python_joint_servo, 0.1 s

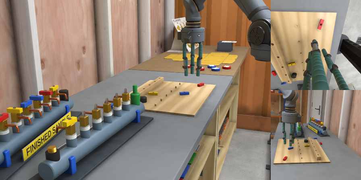R joints 31 9 37 89 -17 63 -10, 506 -344 91, -1 1 -100, -73 -68 0, 44. Torso joints 732. Base. Camera 176 1028 397, 39 -88 -27, -92 -40 -2
arm.servo_j([0.547, 0.154, 0.648, 1.558, -0.299, 1.106, -0.179])
arm.gripper.move(0.044)
torso.move(0.732)
base.move(0.000, 0.000, 0.000)

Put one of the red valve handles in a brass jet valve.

arm.servo_j([0.612, 0.166, 0.726, 1.465, -0.295, 1.115, -0.248])
